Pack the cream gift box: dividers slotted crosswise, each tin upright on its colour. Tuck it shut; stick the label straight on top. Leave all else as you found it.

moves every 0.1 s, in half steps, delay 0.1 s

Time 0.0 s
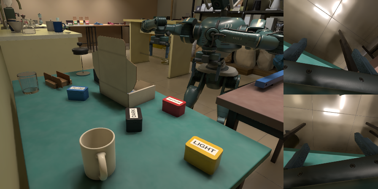C524 R531562550500600500582500443110e512518622 L583572468500600499582500443110e657526458

hold
R500494500 L500494500
R500480500e500482500 L500480500e500482500
R500466500e500464500 L500466500e500466500
R500460500e500456500 L500460500e500458500
R500464500e500460500 L500464500e500460500
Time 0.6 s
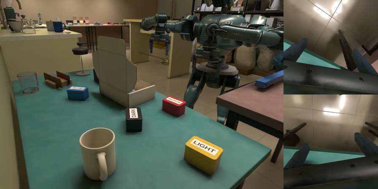C524 R531557550500600500582500443110e512514622 L583566468499600499582500443110e657522458

R500476500e500472500 L500476500e500472500
R500490500 L500490500
hold
hold
hold
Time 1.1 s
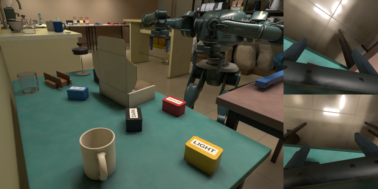C524 R531552550500600500582500443110e512508622 L583562468500600499582500443110e657516458

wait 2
R503500499499500497500
R511500496496502494500
R519502493494504488500
R529502490493504483500
R538498485489506477500
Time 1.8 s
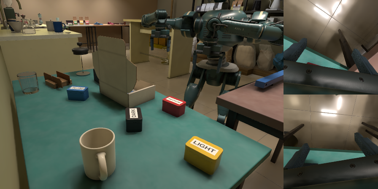C524 R533553549505600498581494442110e512509622 L583562468500600499582500443110e657516458

R544494481487508472500
R551490478486512464500
R557482474484516459500
R560472471481518456500
R561462465480522450500
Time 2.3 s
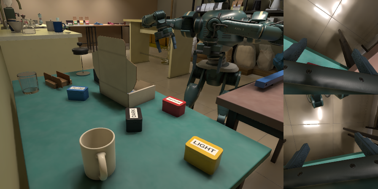C524 R546550544533593483569464437110e513510625 L583562468500600499582500443110e657516458

R555450460480528446500
R546436455479534441500
R534422452479538437500
R518412449481544433500
R495406446484550432500
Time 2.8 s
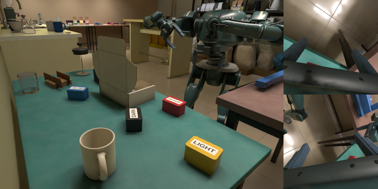C524 R560534532566559453518427435110e516512632 L583562468500600499582500443110e657516458

R468404447486554429500
R441408452487558425500
R413416458490562424500
R389434469494564424500
R370456480501566420500
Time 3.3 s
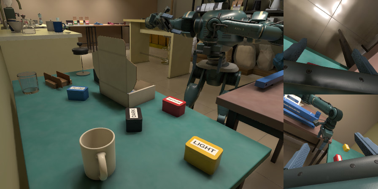C524 R548509518551507414436436457110e520512640 L583562468500600499582500443110e657516458

R361480493504566418500
R361502504509566413500
R371524515513562409500
R389546524515558405500e508494511 Le501500498
R407564531513556404500e504490506 Le501500498
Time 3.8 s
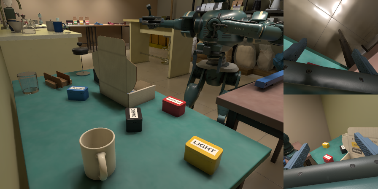C524 R511506517489497401401510511110e525513647 L583562468500600499582500443110e657516458

R428578539515556405500e501490503 Le501500498
R449590546517554408500e503492499
R472598553519552414500e500492500 Le501500498
R494598559521552419500e501492498
R513596566526552424500e500490496
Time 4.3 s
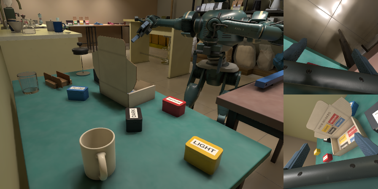C524 R494529529454540420461572558110e526510648 L583562468500600499582500443110e657516458

R526588570528548429500
R539578572529544436500
R548566572530542443500
R553554570531538450500e499492497
R555540566532532457500e498488495
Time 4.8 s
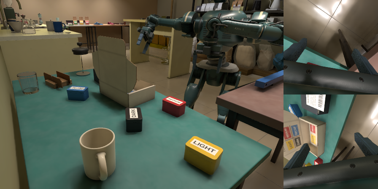C524 R502552549467584456538554575110e526508648 L583562468500600499582500443110e657516458

R552530563531528464500
R548522557528524469500
R545514550524520474500
R539508543522516477500
R530504534519514483500
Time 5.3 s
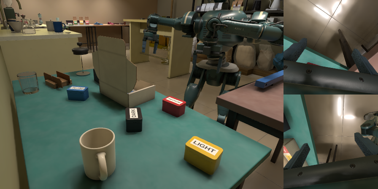C524 R517559566490599487570516570110e526506648 L583562468500600499582500443110e657516458

R524502525515510487500
R516500517511506492500
R509500509
hold
hold
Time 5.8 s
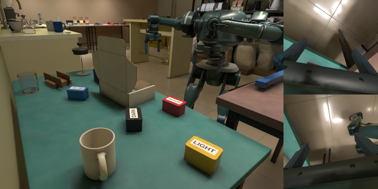C524 R522560572500600500576500565110e525507647 L583562468500600499582500443110e657516458

hold
L505500507
L512500517
L520500527
L524500534
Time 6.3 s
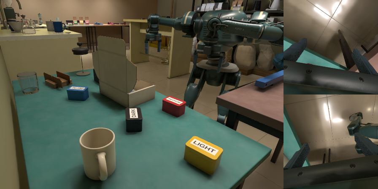C524 R523560572500600500576500565110e526507647 L585562470499600499582500443110e658517457

L521500530
L515500520
hold
L501500503
hold
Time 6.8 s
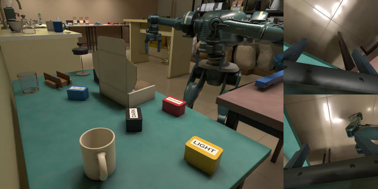C524 R522560572500600500576500565110e526507647 L589562476499600499582500443110e660517457

L500500500
hold
B503497501
B509493503
B516488505
B523483508
B529479510
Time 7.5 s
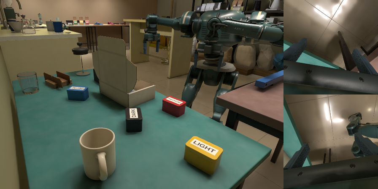C524 R518560570500600500576500566110e520507645 L585562474499600499583500444110e657517455

B533475511
B538471512
B541469513
B545467515
R500500500 B546466516
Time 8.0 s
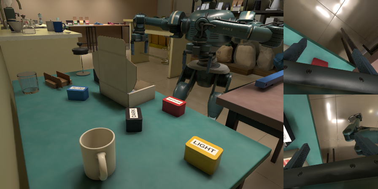C524 R496560557500600500573500569110e495507632 L567562464499600499585500448110e639517449

B547465516
B547464515
B546465515
B545467515
B541470514
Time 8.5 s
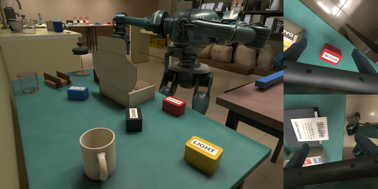C524 R466560537500600500568500573110e460507612 L542562449500600499588500453110e616517438

B537472512
B534475511
B529479509
B523482508
B516487506
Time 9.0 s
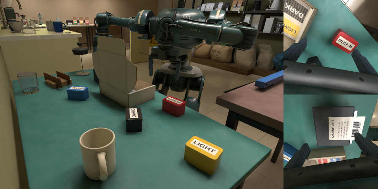C524 R444560521500600500565500576110e435507595 L525562437500600499590500457110e599517429

B510492504
hold
hold
hold
hold
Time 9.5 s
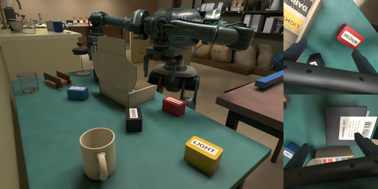C524 R439560517500600500564500577110e429507591 L520562434500600499591500458110e594517427

hold
R487504498500500500460 L499502493500504500500
R471506495500500500460 L498502486499508502500
R446514487500500500460 L496506476500516504500
R424520483500500500460 L495508464499524506500
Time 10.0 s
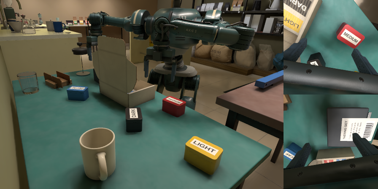C524 R436560516500600500564500577097e429507591 L520562432499600499589500455110e595518427

R408524483500500500460 L493510454497528507500
R400524481500500500460 L492510452497530507500
R397524479500500500460 L493512450497532507500
R397526479501500503465 L493512450497534507500
R397526479 L490510451497534507500
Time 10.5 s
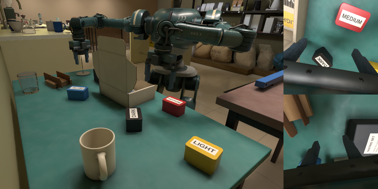C524 R411567511501600500564499577052e425511585 L519565420493600498574504433110e597519427

R397524479 L488510452496532509500
R398524477500500500500 L484512455494532508500
R399524478 L478512454494532508500
R406524479 L468514456495532506500
R416520482 L460516459493534505500
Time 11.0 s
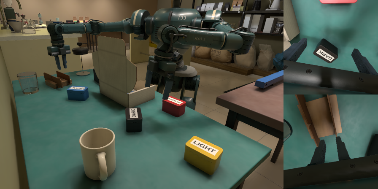C524 R382574506501600501564498577026e421521569 L515568407485599498549506413110e595521427

R438514486 L448518464492534507500e453500506
R462508491 L439518471492532507500
R482502496 L436516480492528507500
L441516489492524507500
R500500500 L456512494493518505500
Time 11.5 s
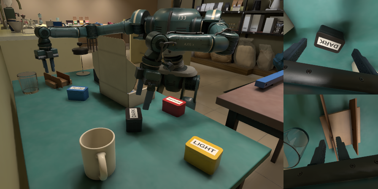C524 R368577502501600500564499577026e420525556 L500573398478598497520502402110e580522430

L472508498496510503500
hold
L497500501
hold
hold
